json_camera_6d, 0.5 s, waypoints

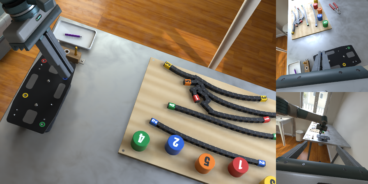R -570 -329 796, 79 58 18, -35 68 -65, 128. L -169 -50 907, 36 68 64, -41 73 -55, 5. Camera 839, 19 -52 -83
{"right": {"position": [-0.570, -0.329, 0.796], "rotation": [0.497, -0.452, -0.741, -0.350, 0.677, -0.648], "gripper": 0.128}, "left": {"position": [-0.169, -0.050, 0.907], "rotation": [0.839, 0.067, -0.540, -0.409, 0.731, -0.546], "gripper": 0.005}}

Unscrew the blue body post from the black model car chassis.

{"right": {"position": [-0.570, -0.329, 0.796], "rotation": [0.496, -0.454, -0.740, -0.349, 0.676, -0.649], "gripper": 0.128}, "left": {"position": [-0.169, -0.051, 0.904], "rotation": [0.860, 0.016, -0.509, -0.342, 0.760, -0.553], "gripper": 0.000}}
